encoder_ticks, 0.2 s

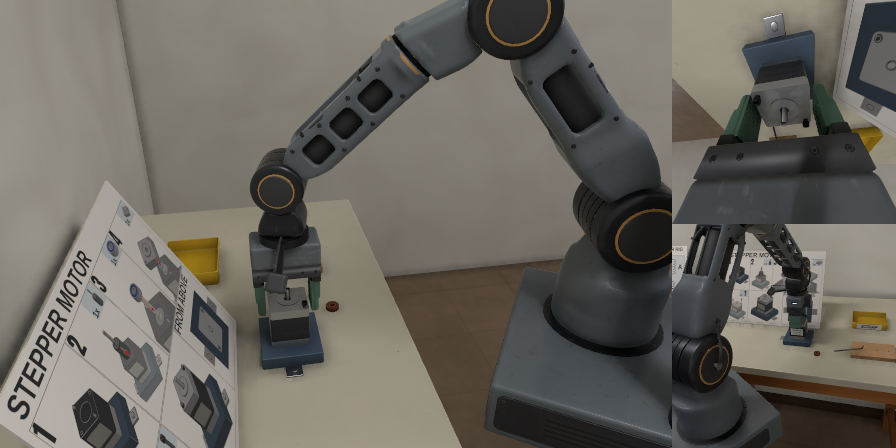R joints -21 30 105 0 45 -104, 482 163 86, -1 0 -100, 82 57 0, 65. Torso joints 519. Base. Camera 138 733 560, 37 -80 -47, -91 -42 -1
1809,2392,3239,2053,2563,867,65,519,0,0,2048

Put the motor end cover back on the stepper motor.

1809,2392,3240,2055,2561,864,73,519,0,0,2048
